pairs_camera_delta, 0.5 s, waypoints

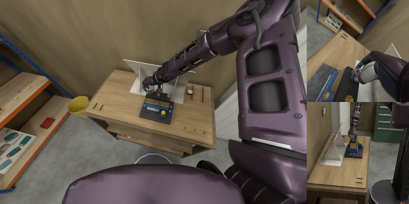R -27 -59 585, 0 54 84, -89 -38 24, 6, tips 12 26 105, 13 53 106, 6 36 62, -8 33 56, -18 33 50. Base. Head 0 57. Camera 653, 0 -54 -84

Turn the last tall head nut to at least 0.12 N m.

position x=+0 y=+1 z=+0 rotation rx=-0.4 ry=+3.1 rz=+4.5 grip=-6 thumb thumb_x=+1 thumb_y=+11 thumb_z=-4 index index_x=+3 index_y=-18 index_z=-5 middle middle_x=+0 middle_y=+0 middle_z=-5 ring ring_x=+0 ring_y=+0 ring_z=-4 little little_x=+1 little_y=+1 little_z=-4 | base forward=+0 left=+0 turn_left=+0.0 | head pan=-0.1 tilt=+0.0
